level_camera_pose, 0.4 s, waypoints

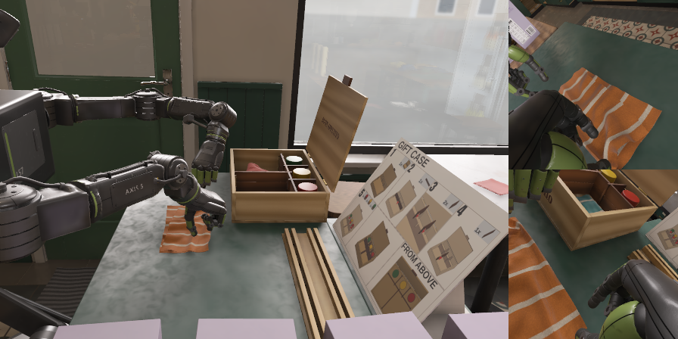R -106 486 789, -11 98 14, 80 0 60, 15, tips 15 25 124, 15 68 125, 6 44 74, -10 40 66, -22 39 59. L -139 480 1004, -8 100 2, 26 0 97, 15, tips 15 -25 124, 15 -68 125, 6 -43 74, -10 -40 66, -22 -39 59. Base. Camera 1347, 1 38 92, 100 -4 0
R474622447489598514580500560015t500500500i500500500m500500500r500500500l500500500 L465620501492600502526500597015t500500500i500500500m500500500r500500500l500500500 B500500500

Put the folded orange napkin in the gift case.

R474621448489599513578501563018t500498500i500502500r500501500 L464620500493600501524501597018t500502500i500498500l501500500
